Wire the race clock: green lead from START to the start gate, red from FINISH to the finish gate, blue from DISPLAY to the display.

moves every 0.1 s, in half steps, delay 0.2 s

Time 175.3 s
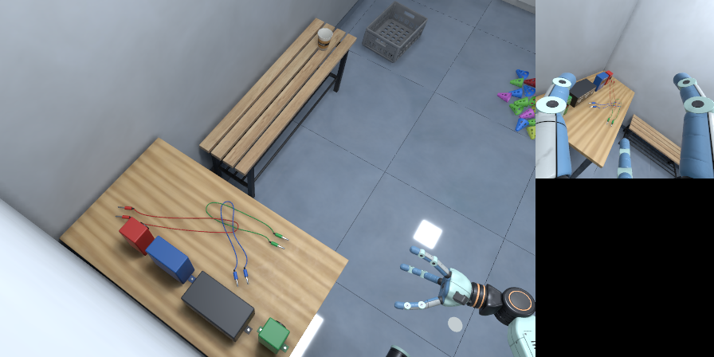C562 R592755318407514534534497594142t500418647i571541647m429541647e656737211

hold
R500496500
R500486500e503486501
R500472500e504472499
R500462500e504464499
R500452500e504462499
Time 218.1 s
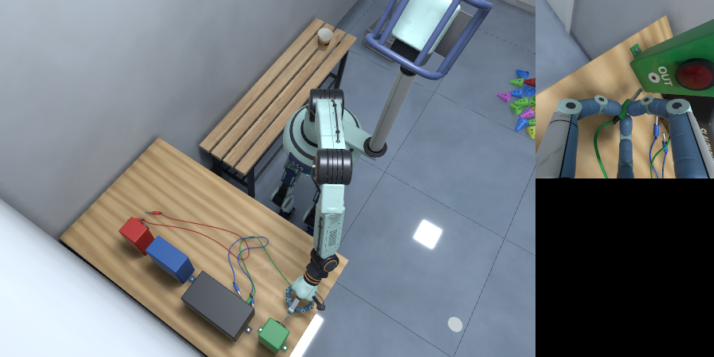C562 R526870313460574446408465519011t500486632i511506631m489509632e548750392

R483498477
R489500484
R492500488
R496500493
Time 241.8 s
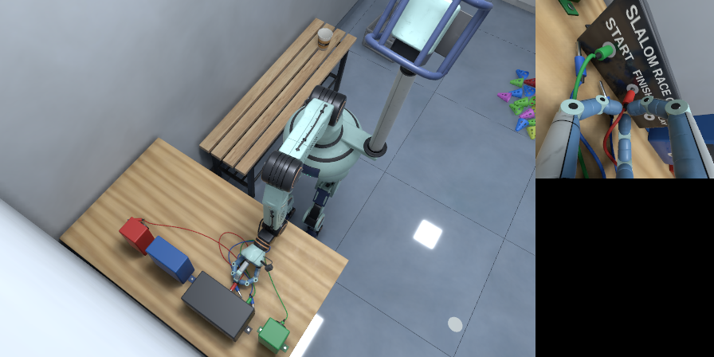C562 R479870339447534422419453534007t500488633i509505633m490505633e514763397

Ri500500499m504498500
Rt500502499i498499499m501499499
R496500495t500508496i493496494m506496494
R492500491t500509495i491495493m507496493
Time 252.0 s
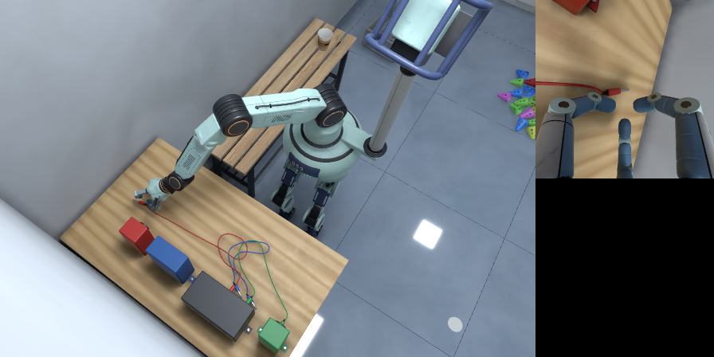C562 R383868421433574503447450569028t500478633i519511632m481511633e475754441

R504512499477508488500
R504510502485504492500
hold
hold
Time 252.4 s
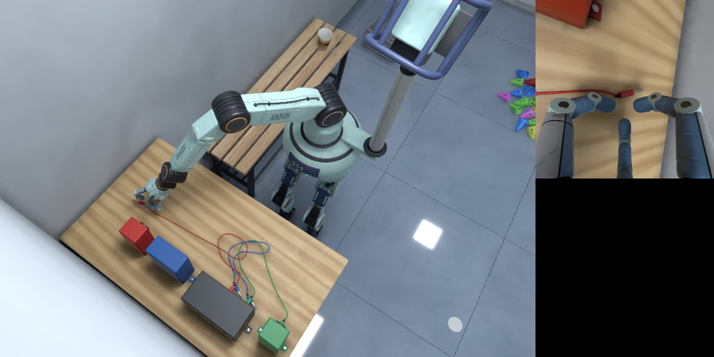C562 R385871421444582494448470580028t500478633i519511632m481511633e474754444

hold
hold
R493504498500514500500
R485508497500526500500
R482510497502530499500
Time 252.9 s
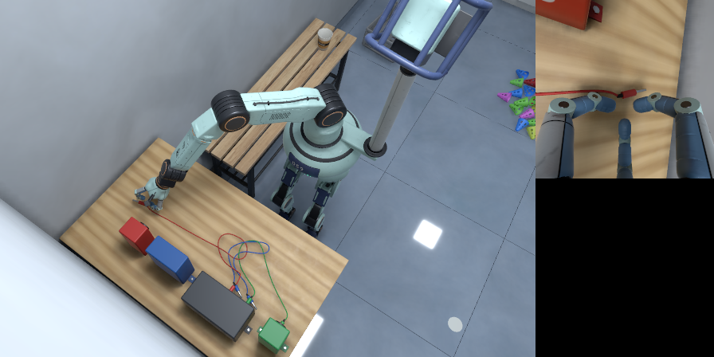C562 R385871421444583493449472581028t500478633i519511632m481511633e474755444

R482510497502530499500
R483510499500532500500
R483508499501532502500
R482510497501530502500
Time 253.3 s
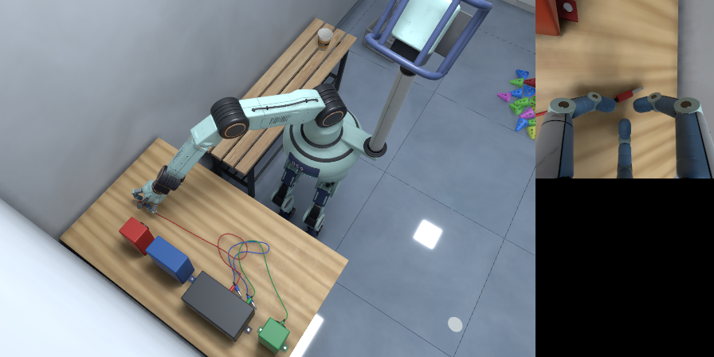C562 R381873421445583506468472591028t500478633i519511632m481511633e473761440

R482512497500528500500
R486516499500518500500
R490522503
R493524504
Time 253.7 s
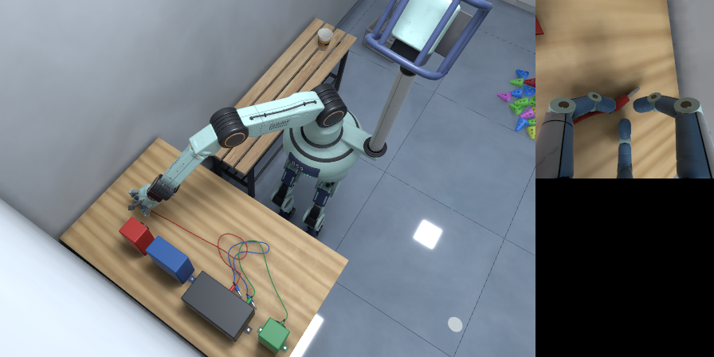C562 R378876421448583518489472595028t500478633i519511632m481511633e472770437

R498522501t500506500i496498500m504497500
R500514500
R501510502i496498500m504497500
Rt500504500i496498500m504497500
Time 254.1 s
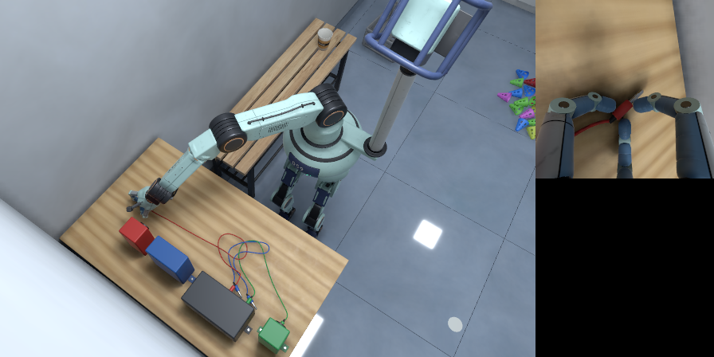C562 R377880421447583519490472595024t500481633i517510633m483510633e471774437

R498510501t500503500i496498500m504497500
R498512501t500504500i498499500m504497500
Rt500500499i498499499m501498499
Rt500502498i495497497m503497497
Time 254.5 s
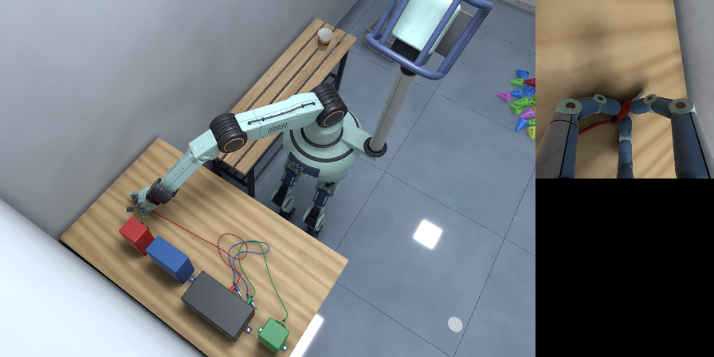C562 R377880421447583519490472596015t500485633i514508632m487509633e471774437

hold
hold
Ri496498499
R501498502
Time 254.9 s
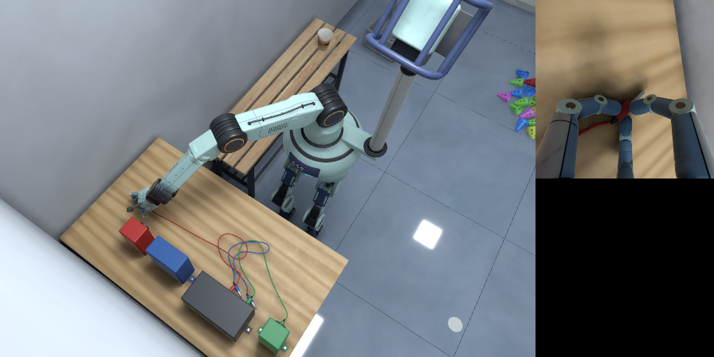C562 R377880421447583519490472595014t500486632i513507631m488508632e471774437

R501486502i498499501
R498470501
R497458500t500504498i498499500m505495497
R500456500m506494496
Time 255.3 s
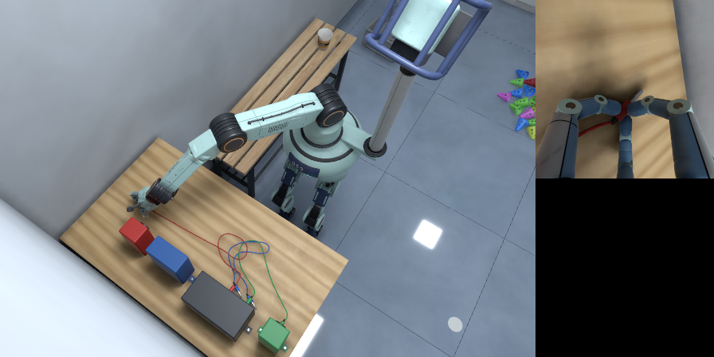C562 R377878421447583519490472595012t500485632i511506631m488508632e471771437

R500458500t500505497i497498499
R500474500m506494495
Ri498499499m506493495
hold
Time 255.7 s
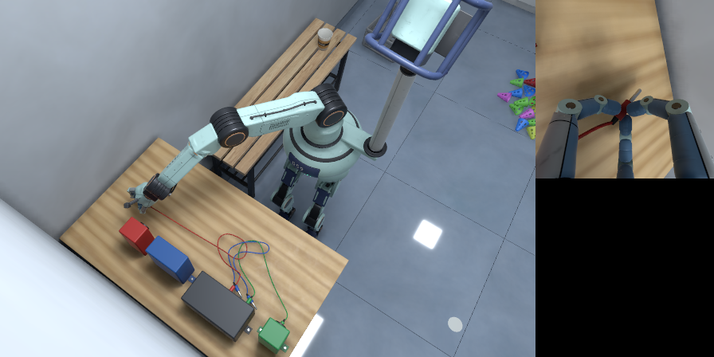C562 R377869421447583519490472595011t500485632i510506631m488508632e473765438

hold
hold
hold
R515472508t500506496i500500501m506492494
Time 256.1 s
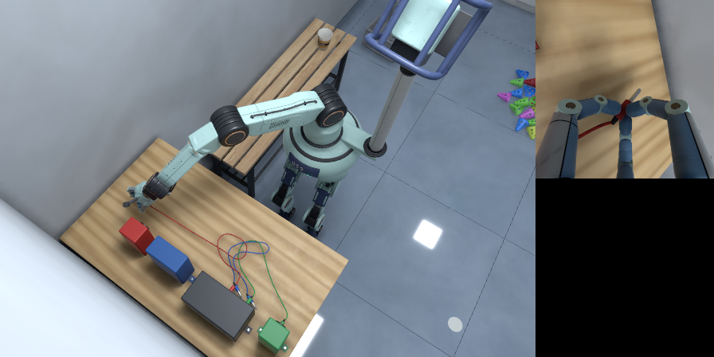C562 R377869421447583519490472595010t500485632i509505630m488508633e473765438

R533444517503500497500
R548434522515492503500i499499500
R555442524529482509500t500507496i498499500m507491493
R556448523534472515500t500508495i497498499m508490492
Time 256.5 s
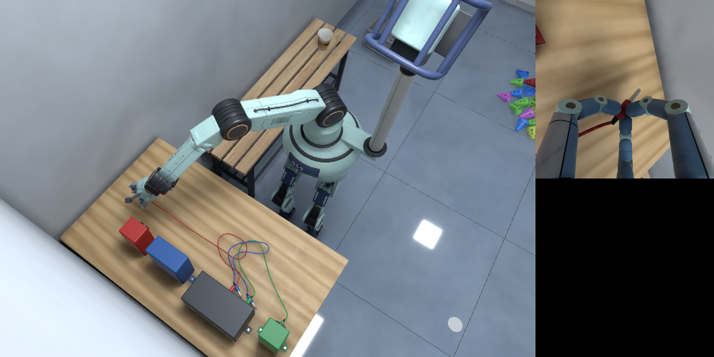C562 R383859424446582521488467594010t500485632i509505631m488508633e477753439

R558456522534464518500m509490491
R558464519527456519500t500508494
R556472516517452517500m509490491
R551484507506450510500
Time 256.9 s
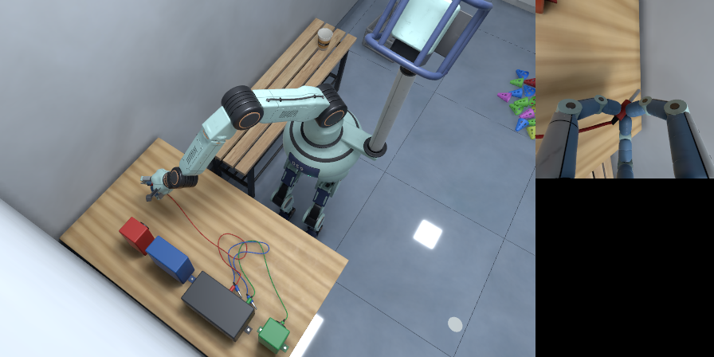C562 R395849429429567521471444578010t500485632i509505631m488508633e486738439

R546498498498448504500i499499500m509489491
R536514487490448498500
R527528479485450492500
R518538472484452487500
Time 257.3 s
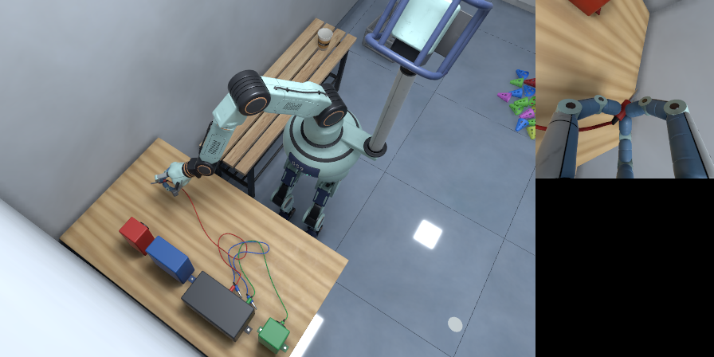C562 R405848427423563492446443562010t500485632i509505631m488508632e488730445

R510546465486454483500
R502552459489452481500i500500501m508489491
R495554457493452480500
R489556454498460486500
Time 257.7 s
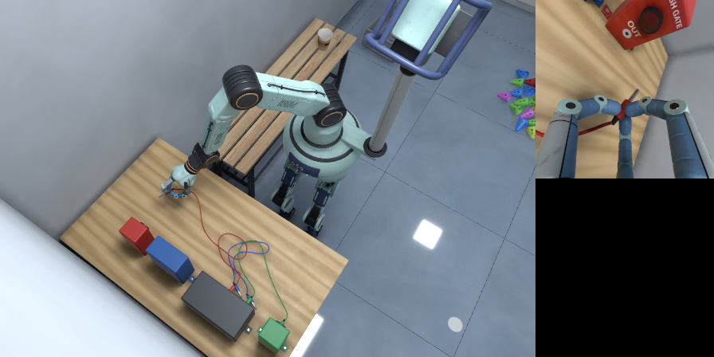C562 R409857418440569460421456543010t500485632i509504631m488508632e481736451

R483556449501468492500
R480542452499480498500
R482528463498490501500
R489514481
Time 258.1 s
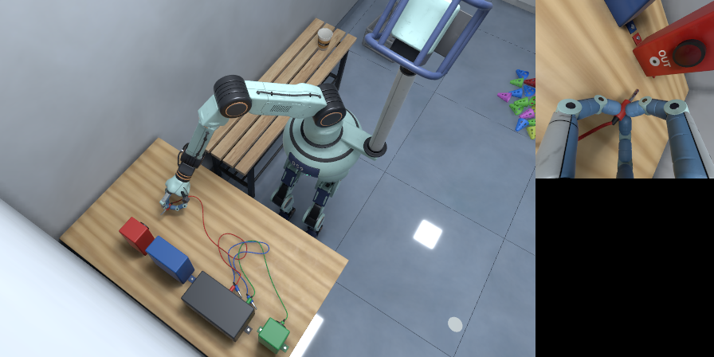C562 R406869407457573447410463523010t500485632i509504631m488508633e475747450

Rt500507495i501501501m507491492
R499500498498500501500t500506496i502501502m506492494
hold
R500500500t500507495i501501501m507492493
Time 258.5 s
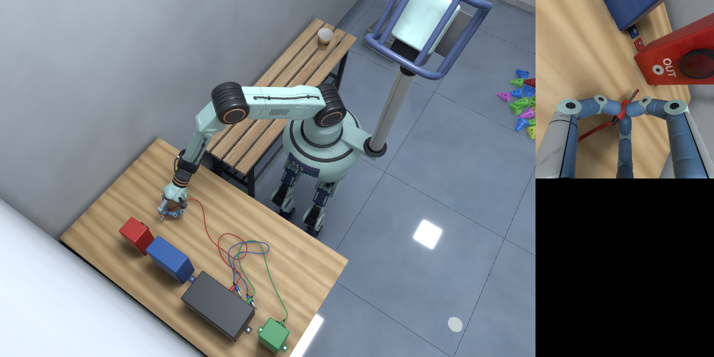C562 R405871405457573446410463522010t500485632i510505631m488508633e474750449

hold
hold
R484498482497498503500
R469496461494498502500
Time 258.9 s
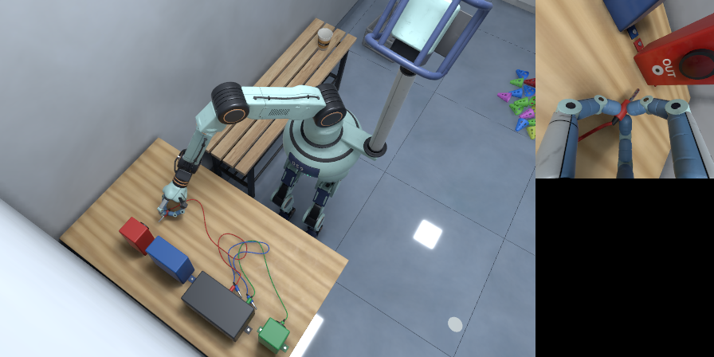C562 R405871405457572446410463522011t500486632i511506632m489508632e474750449

R464498455494498502500
R466498458494498502500
R474498467m507491493
R483498477498500501500m506491493
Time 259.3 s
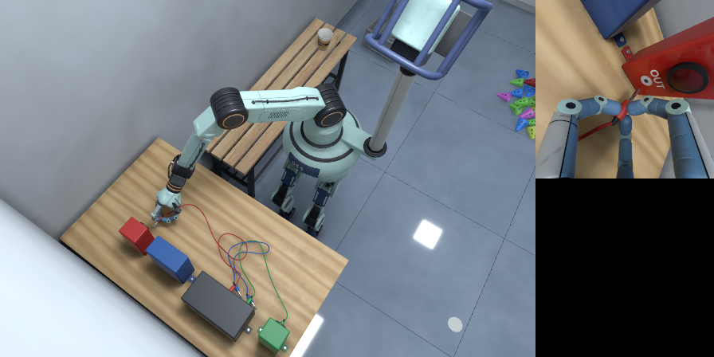C562 R398870396457569442410462522011t500486632i511506632m489508632e472756446

R490500485
R492500488
R493500492t500505498i497498497m505494496
R497498497t500504498i498499497m504495496
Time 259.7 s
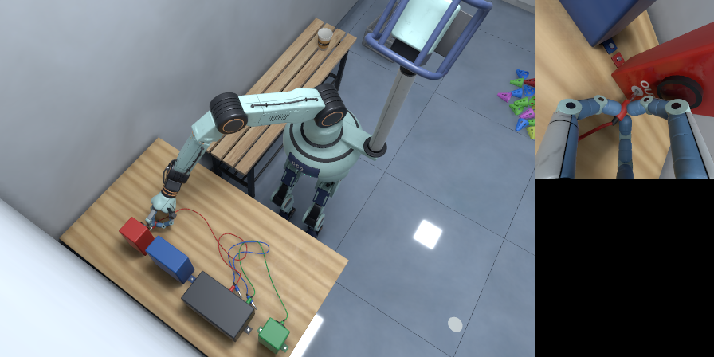C562 R395870392457569442410462522011t500486632i511506632m488508632e472758445

Ri499500499m504494496
Ri499500500m504495496
R500500500
Ri498499499m505494495
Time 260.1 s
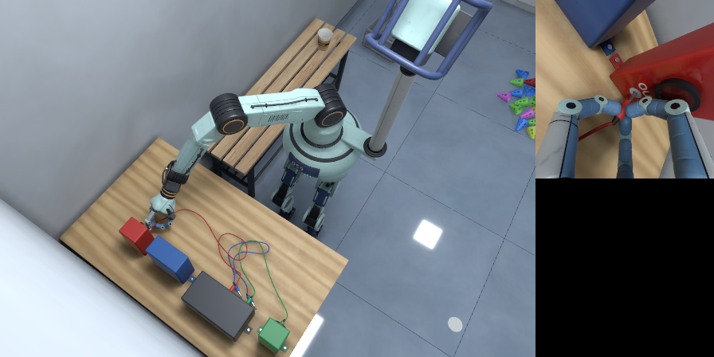C562 R395870391457569442410462522010t500486632i509505630m488508633e472758444

R496500495t500505497i499499499m505493495
R493498492502500499500t500506496i497498498m507492494
R492498488t500507495i496498497m508491492
R492500488498500501500t500509494i495497496m510491491
R492502488492500507500t500510493i495497496m511491490
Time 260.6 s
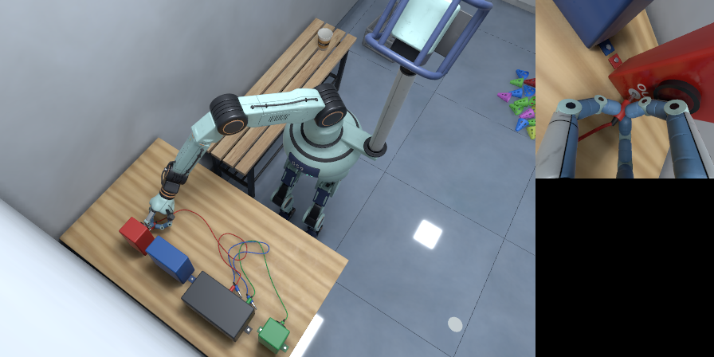C562 R394870390457570443410462521009t500485632i507504629m488507632e472759444

R494500490487500509500t500511493i495497497m513490489
Rt500512492m514490488
R496500495497500503500i497498500
Ri498499501m514489488
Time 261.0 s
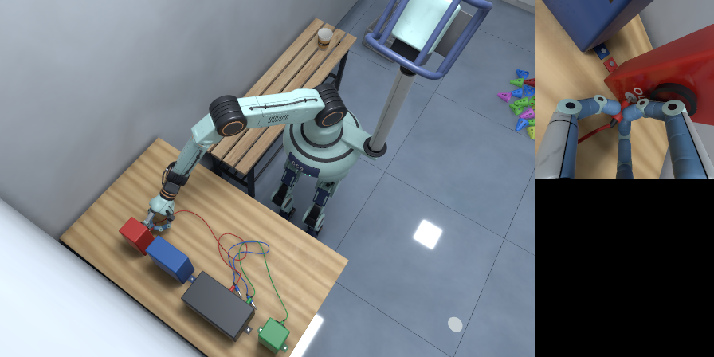C562 R393870389454564438412460524007t500485633i505503626m488507632e471760444

hold
R499500496
R503502500498502501500
R505504506498504501500
R507504508t500511492i501500503m512490489
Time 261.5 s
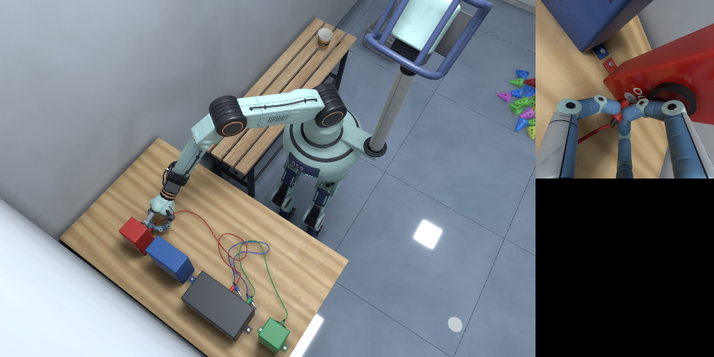C562 R393870389454563438412459524007t500485633i505503627m488507633e471761444

R506502508t500510492i503501504m511490489
R503502503i501499503m512489488
R497500497t499511491i499498502m513487486
R496500493i500499501m512488487
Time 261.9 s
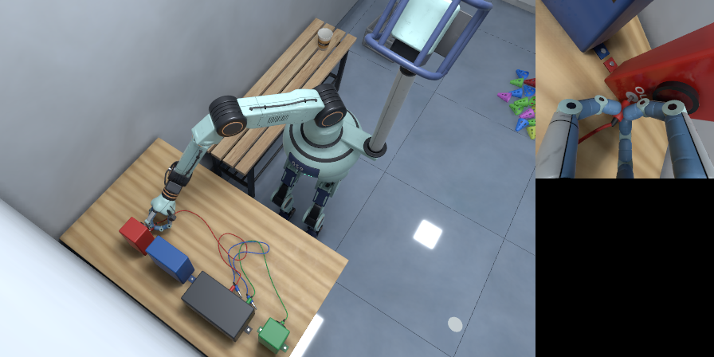C562 R394870390452563438413459526008t500486633i506504628m488508633e471760444

R494500490t500510492i502500503m510489488
R492502488491500505500i501500502m512488487
R494502490484500511500t499512491i499499502m513487486
R494500490487500509500i498499501
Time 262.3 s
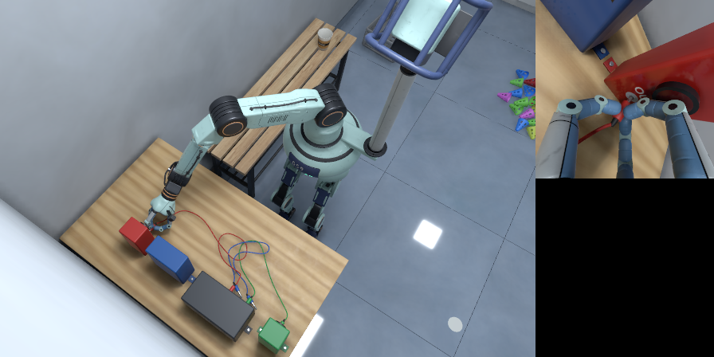C562 R394870389452562438413459526008t500485633i506503628m488508632e471761444

R493500492494500505500
hold
hold
R500500497501506502500
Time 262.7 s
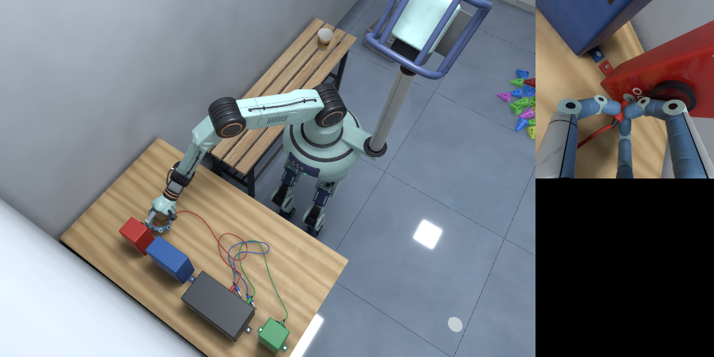C562 R393870389449555434415457530009t500485632i507503629m488507632e470763445

R506500500503512500500
R508500503
R507502505501504502500t499512490
R501502502
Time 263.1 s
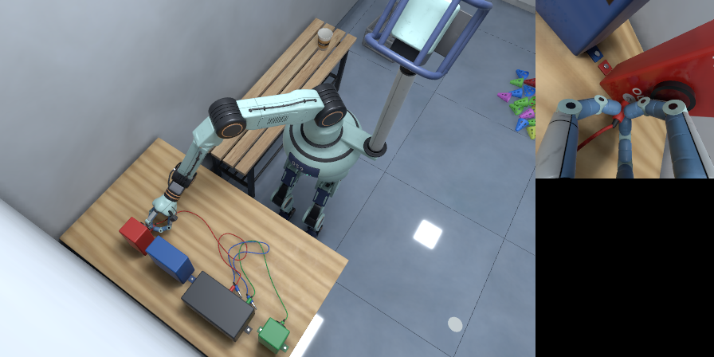C562 R394870389446555437417456533008t500486632i507504629m488508633e471762443

R499500496502500499500
R496500493
R494500490t499510492i500499501m512487487
R492500488491500505500t499511491i498498501m513486486
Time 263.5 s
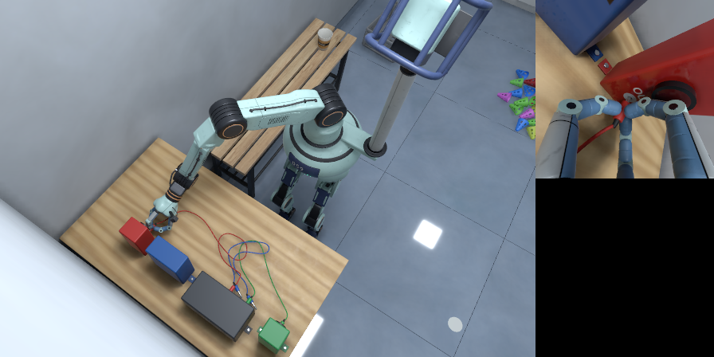C562 R394870389445556438417456533009t500486632i507504629m488508633e471762443

R491500487485500510500
R492500488489500509500i498499501
hold
hold
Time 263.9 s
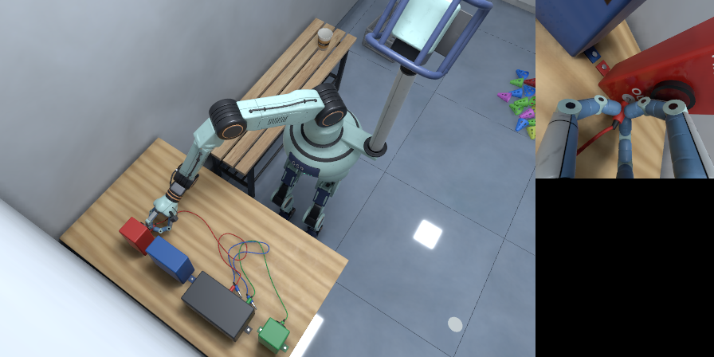C562 R393870388443550435419455536009t500485632i508504630m488508632e471764443

hold
R504500505506496495500
R513498518513494491500t499511493i500500501m512488488
R519500528512496492500t499510493i500500501m511488488
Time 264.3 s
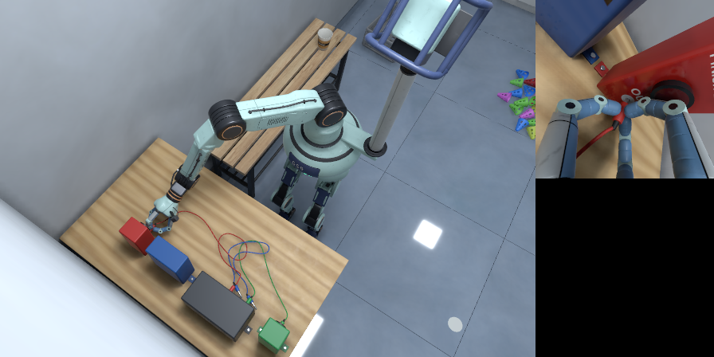C562 R393870388443550434419454536009t500486632i508504630m488508632e471764443

R522500531m510488489
R522500531t500508494i501501501m509490491
R520500533t500506496m507492494
R521500534498496501500
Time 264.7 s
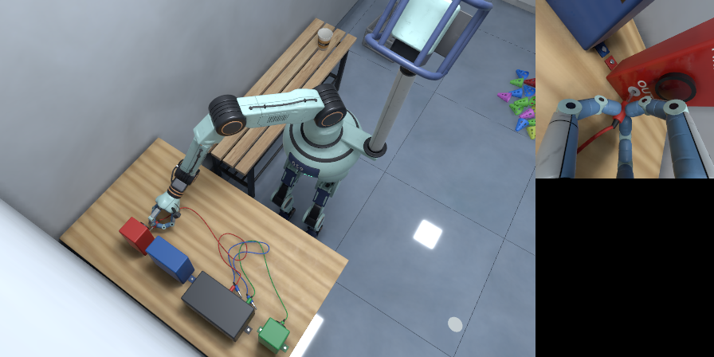C562 R397870394447556436416456531010t500486632i509505631m488508632e471759446

R521500534498494501500
R514500522
R504500507
hold
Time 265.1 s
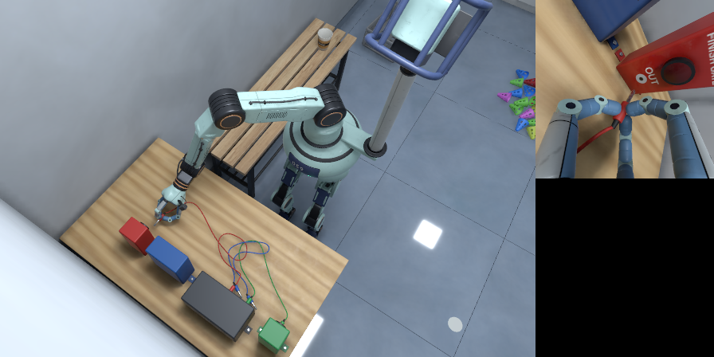C562 R402870401448555435415455529010t500486632i509505632m489508632e470757450

R500502500
hold
hold
hold
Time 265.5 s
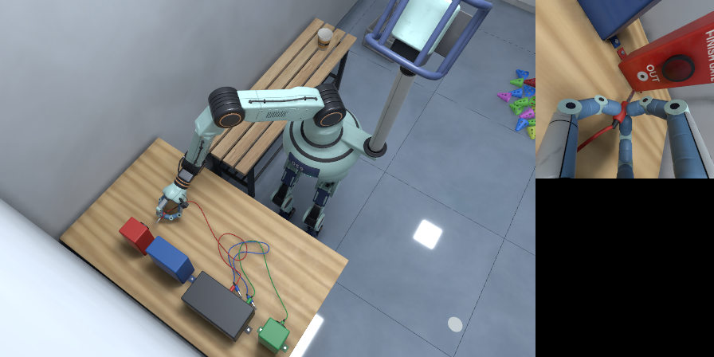C562 R402870401448555434415455529010t500486632i509505632m489508632e470757450

R491500487500502500500i499500499m506492494
R481500472503504500500
R480500464504506499500
R481498466504506499500
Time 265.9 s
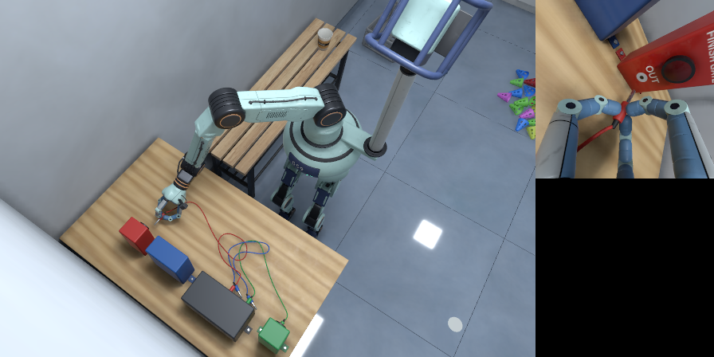C562 R400870399447556436416455530010t500486632i509505631m488508632e471758448

R482500473
R486500480
R489500484
R492500488
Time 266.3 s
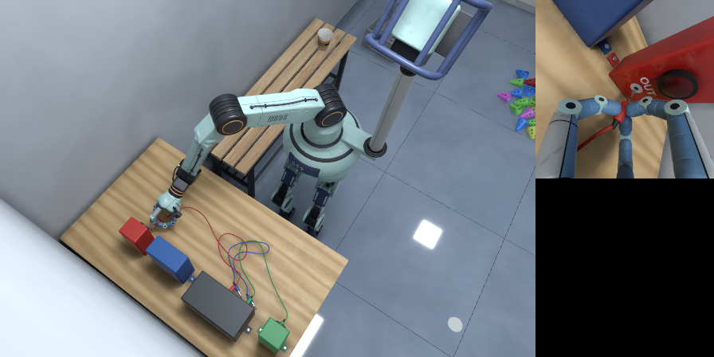C562 R396870392446557438416455531010t500486632i509505631m488508632e471760445

R496500493
hold
Rt500506497i499499499m505492495
hold
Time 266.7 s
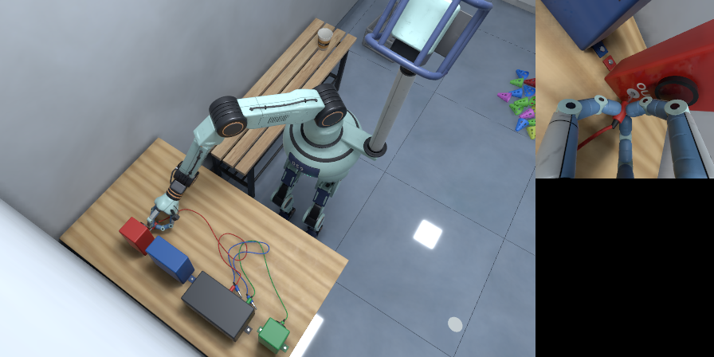C562 R395870391446557438416455531010t500486632i509505631m488508632e471760444

hold
R496498495t500506496i498498498m506491494
R493498492502502499500t500507495i496497497m508490493
R494500490t500508495
R492498488i496498497m509490492
R491500489498500501500t500509494i495497497m510489491
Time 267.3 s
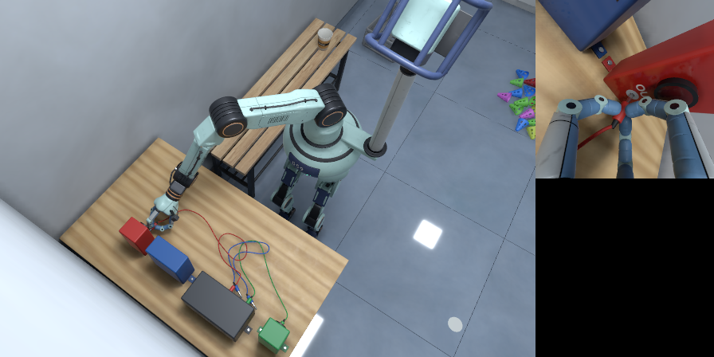C562 R394870390446558439416455532009t500486632i508504630m488508632e472761443

R491500489497498503500t500510493i494497496m512489490
Rt500511493i494496496m512488489
hold
R496500495
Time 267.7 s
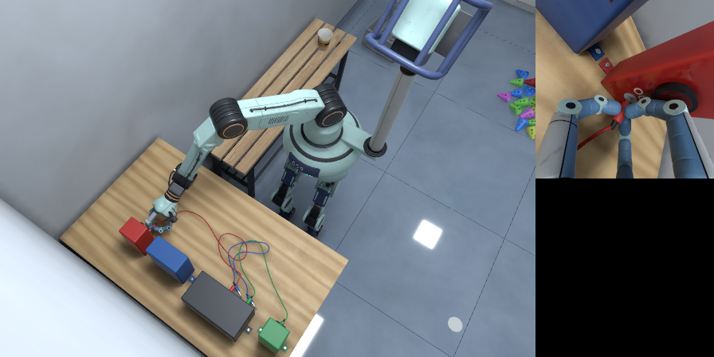C562 R393870389446557438416455531009t500485632i507504629m488507632e471762443

hold
R500500500t500511492i495497498
hold
R499502498
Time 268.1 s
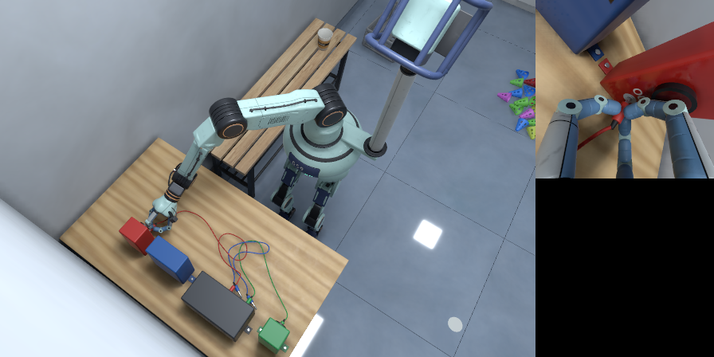C562 R393870389446557438417455531008t500486633i507503628m488507632e471762443

hold
R500500500
hold
Rt500512491i496498498m513488488
hold
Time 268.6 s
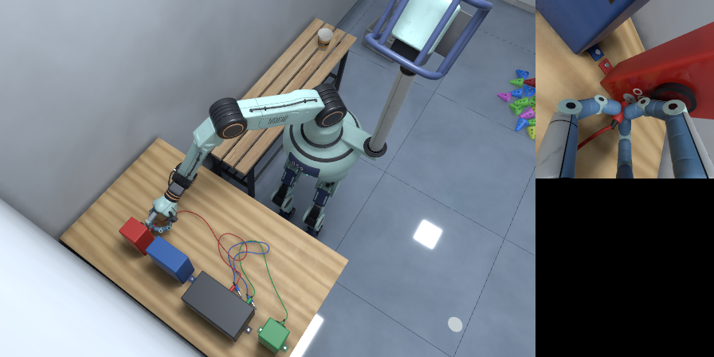C562 R393870389446557438417455531008t500486633i507504628m488507632e471762443

Rt500511492i497498499m513490489
R499502498497500503500t500506496i498499499m506494495
R497502497490500506500t500499500i500500501m500500501
R501502502487498509500t500497500i502501500m498501500
R506504510484496509500t500497500i503502500m497501500
R513506518485492507500
